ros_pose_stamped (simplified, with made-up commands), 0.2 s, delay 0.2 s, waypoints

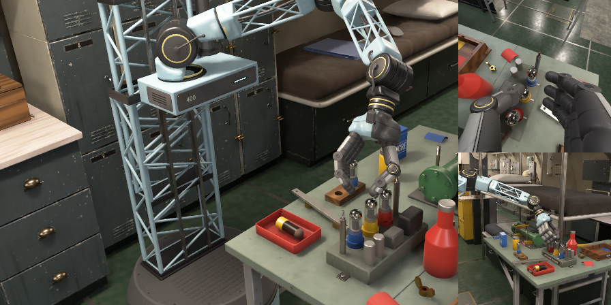R 831 -66 164, 21 -64 -74, -94 -35 4, 37, tips 0 -31 176, 30 29 178, 0 29 178, -30 29 178. Camera 1500 -961 826, -70 55 -45, 65 76 -9
pose: {position: {x: 0.8313, y: -0.0658, z: 0.1644}, orientation: {x: 0.768, y: -0.526, z: 0.289, w: 0.221}}
gripper: {position: 0.0374}
thumb: {thumb_x: 0.0000, thumb_y: -0.0314, thumb_z: 0.1764}
index: {index_x: 0.0303, index_y: 0.0287, index_z: 0.1779}
middle: {middle_x: 0.0000, middle_y: 0.0292, middle_z: 0.1778}
ring: {ring_x: -0.0303, ring_y: 0.0288, ring_z: 0.1780}

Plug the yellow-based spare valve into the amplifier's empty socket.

pose: {position: {x: 0.8249, y: -0.0678, z: 0.1506}, orientation: {x: 0.771, y: -0.524, z: 0.286, w: 0.221}}
gripper: {position: 0.0382}
thumb: {thumb_x: 0.0000, thumb_y: -0.0314, thumb_z: 0.1763}
index: {index_x: 0.0303, index_y: 0.0280, index_z: 0.1778}
middle: {middle_x: 0.0000, middle_y: 0.0294, middle_z: 0.1778}
ring: {ring_x: -0.0303, ring_y: 0.0286, ring_z: 0.1780}
